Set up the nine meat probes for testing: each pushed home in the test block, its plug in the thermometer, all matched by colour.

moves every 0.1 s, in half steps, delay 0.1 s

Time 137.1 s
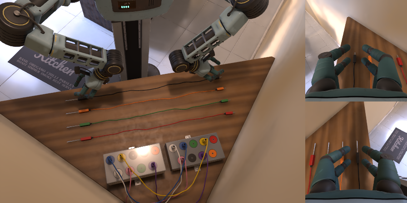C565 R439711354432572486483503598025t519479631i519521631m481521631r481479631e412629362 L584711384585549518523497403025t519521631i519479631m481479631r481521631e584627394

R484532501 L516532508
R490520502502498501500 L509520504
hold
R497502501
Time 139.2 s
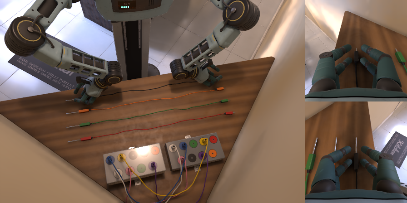C565 R435725354429569486481500598021t519481631i519519631m481518631r481482631e416637360 L587725385586547518520501402021t519519631i519482631m481482631r481519631e581637390

Rm500479491r500521491
Rm500479489r500521489
hold
Rm500480489
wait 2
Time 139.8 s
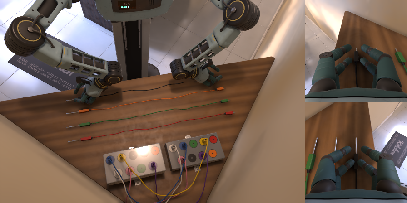C565 R435725354429569486481500598021t519481631i519519631m481511629r481488630e416637360 L587724385586547518520501402021t519519631i519482631m481482631r481519631e581637390

hold
Lm500518495r500483496
Lm500521491r500479491
Lm500521490r500479490
Lm500520489r500479489
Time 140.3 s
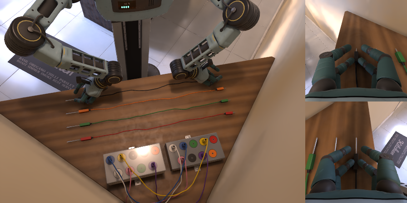C565 R435725354429569486481500598021t519481631i519519631m481511629r481488630e416637360 L587724385586547518520501402021t519519631i519482631m481489629r481512630e581637390

Lm500520489
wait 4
R503482504496504494500 L497484501493496505500
R505464503493510487500 L494464499487490509500
R511442505488516479500 L489442499479484514500
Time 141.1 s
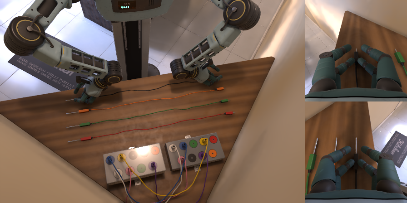C565 R435724354430570486482501598021t519481631i519519631m481511629r481488630e416637360 L587723385586548518521499402021t519519631i519482631m481489629r481512629e582636391

R513428506485522472500 L486426497475478519500
R517418506482524469500 L484416496471476521500
R518414504481526466500 L485412495468474524500
R519414498479526465500e439460546 L484412492468474524500
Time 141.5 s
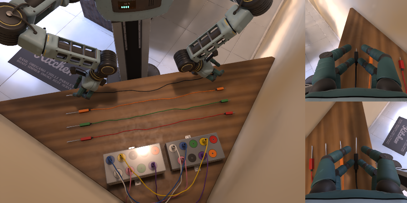C565 R438712354441580487495512599021t519481631i519519631m481511629r481488630e406631365 L584711384577561520533488406021t519519631i519482631m481489629r481512629e589626397

R520416492481526466500e439468546 L484416483468472524500
R520420474481526466500e450476542 L485426468469472522500
R521428459481528466500 L487436451469472522500
R521432441479528465500 L488444438469472522500
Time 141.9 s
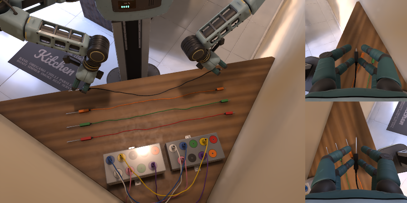C565 R442698352456589485513523596021t519481631i519519631m481511629r481488630e396625373 L581698380564575518550477417021t519519631i519482631m481489629r481512629e597617409

R521436435479526465500 L489448432468472524500
R521436430479526465500 L488450429468474524500
R523438431479526465500 L488452429466474523500
R523438431479526465500 L489452428466474523500
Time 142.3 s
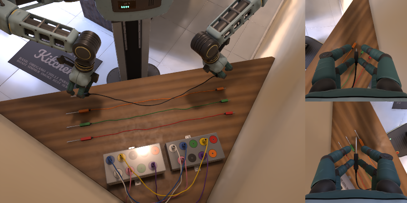C565 R446687341473594480534529590021t519481631i519519631m481511629r481488630e390624378 L579689368550586513566471431021t519519631i519482631m481489629r481512629e599615414

R523438431479526465500 L489452428466472523500
R523438431480526463500 L488452427466474523500
R526438430480526463500e500490504 L487454428466474523500
R525440432479524465500 L487454428466474523500
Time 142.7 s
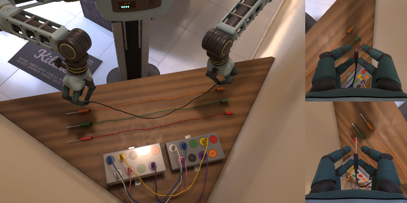C565 R450677328489596473553529579021t519481631i519519631m481511629r481488630e389624379 L576682355536593502580470449021t519519631i519482631m481489629r481512629e600614415

R527442433479524467500 L488456431468474524500
R526450439481522470500 L488462434471478521500
R524460447484518474500 L491470442476482517500
R515476465490512484500 L495482462484488510500
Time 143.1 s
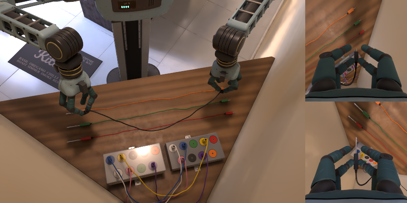C565 R455668316502593463569526568021t519481631i519519631m481511629r481488630e390622379 L574675343524597490591474466021t519519631i519482631m481489629r481512629e600614415

hold
R502496496497502496500
L500498504497500501500
R500498504
